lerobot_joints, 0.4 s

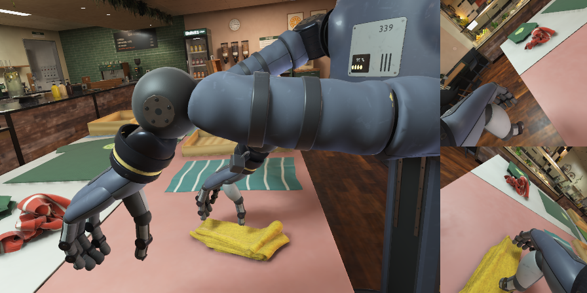R joints 65 23 -95 104 38 -110 135, 475 -108 857, 0 -1 -100, 60 -80 1, 78, tips 15 1 124, 21 93 125, 4 93 125, -12 94 122, -27 92 108. L joints 68 16 -58 58 63 -62 -5, 710 63 971, -1 -2 -100, -79 62 -1, 40, tips 15 -19 124, 21 -75 126, 4 -74 125, -13 -75 122, -28 -77 109. Torso joints 736. Base. Camera 731 440 1203, -42 -86 -28, -88 47 -10
{"right_j1.pos": 65.4, "right_j2.pos": 22.8, "right_j3.pos": -95.4, "right_j4.pos": 104.4, "right_j5.pos": 38.5, "right_j6.pos": -109.6, "right_j7.pos": 135.2, "right_grip.pos": 81, "right_thumb_x.pos": 15.2, "right_thumb_y.pos": 0.5, "right_thumb_z.pos": 124.0, "right_index_x.pos": 21.2, "right_index_y.pos": 93.0, "right_index_z.pos": 125.2, "right_middle_x.pos": 4.0, "right_middle_y.pos": 93.4, "right_middle_z.pos": 125.3, "right_ring_x.pos": -12.5, "right_ring_y.pos": 93.7, "right_ring_z.pos": 121.5, "right_little_x.pos": -27.3, "right_little_y.pos": 92.2, "right_little_z.pos": 108.1, "left_j1.pos": 68.3, "left_j2.pos": 16.0, "left_j3.pos": -58.3, "left_j4.pos": 58.4, "left_j5.pos": 62.5, "left_j6.pos": -61.8, "left_j7.pos": -4.5, "left_grip.pos": 42, "left_thumb_x.pos": 15.0, "left_thumb_y.pos": -19.0, "left_thumb_z.pos": 124.2, "left_index_x.pos": 20.5, "left_index_y.pos": -74.6, "left_index_z.pos": 125.6, "left_middle_x.pos": 3.7, "left_middle_y.pos": -74.1, "left_middle_z.pos": 124.9, "left_ring_x.pos": -12.9, "left_ring_y.pos": -75.4, "left_ring_z.pos": 121.5, "left_little_x.pos": -27.7, "left_little_y.pos": -76.5, "left_little_z.pos": 109.0, "t1.pos": 736.2, "forward.pos": 0.0, "left.pos": 0.0, "turn_left.pos": 0.0}

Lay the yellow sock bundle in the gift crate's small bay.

{"right_j1.pos": 64.0, "right_j2.pos": 20.8, "right_j3.pos": -96.7, "right_j4.pos": 101.3, "right_j5.pos": 37.2, "right_j6.pos": -107.5, "right_j7.pos": 135.6, "right_grip.pos": 81, "right_thumb_x.pos": 15.2, "right_thumb_y.pos": 0.4, "right_thumb_z.pos": 124.0, "right_index_x.pos": 21.1, "right_index_y.pos": 93.4, "right_index_z.pos": 125.1, "right_middle_x.pos": 4.0, "right_middle_y.pos": 93.6, "right_middle_z.pos": 125.3, "right_ring_x.pos": -12.4, "right_ring_y.pos": 93.5, "right_ring_z.pos": 121.4, "right_little_x.pos": -27.8, "right_little_y.pos": 94.9, "right_little_z.pos": 106.9, "left_j1.pos": 69.5, "left_j2.pos": 14.5, "left_j3.pos": -58.4, "left_j4.pos": 54.6, "left_j5.pos": 62.0, "left_j6.pos": -61.1, "left_j7.pos": -5.1, "left_grip.pos": 42, "left_thumb_x.pos": 14.9, "left_thumb_y.pos": -18.5, "left_thumb_z.pos": 124.1, "left_index_x.pos": 20.5, "left_index_y.pos": -74.5, "left_index_z.pos": 125.7, "left_middle_x.pos": 3.7, "left_middle_y.pos": -74.0, "left_middle_z.pos": 125.0, "left_ring_x.pos": -12.7, "left_ring_y.pos": -75.2, "left_ring_z.pos": 121.3, "left_little_x.pos": -27.7, "left_little_y.pos": -76.6, "left_little_z.pos": 109.0, "t1.pos": 736.0, "forward.pos": 0.0, "left.pos": 0.0, "turn_left.pos": 0.0}
